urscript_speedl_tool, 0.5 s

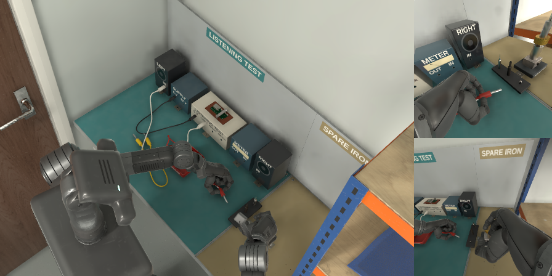R 195 1318 613, -34 77 54, 85 0 53, 10, tips 18 29 107, 18 65 108, 6 43 74, -10 40 66, -22 39 60. L 127 1492 797, 20 89 -41, -90 0 -44, 1, tips 18 -34 106, 19 -56 108, 7 -44 64, -10 -41 57, -21 -40 52. Base. Camera 2311, 4 82 57, 100 -5 0

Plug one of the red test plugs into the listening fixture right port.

speedl(in_tool([0.000, -0.001, 0.000, 0.00, 0.00, 0.00]), a=5) # right
rq_move(227) # right
set_thumb([0.000, 0.000, 0.000]) # right
set_index([0.000, 0.000, 0.000]) # right
set_middle([0.000, 0.000, 0.000]) # right
set_ring([0.000, 0.000, 0.000]) # right
set_little([0.000, 0.000, 0.000]) # right
speedl(in_tool([-0.046, -0.010, -0.112, 0.48, -0.18, -0.74]), a=5) # left
rq_move(255) # left
set_thumb([0.000, 0.006, 0.005]) # left
set_index([-0.001, -0.003, 0.004]) # left
set_middle([0.000, -0.002, -0.003]) # left
set_ring([0.001, -0.002, -0.003]) # left
set_little([-0.001, -0.002, -0.003]) # left
set_base([0.000, 0.000, 0.000])
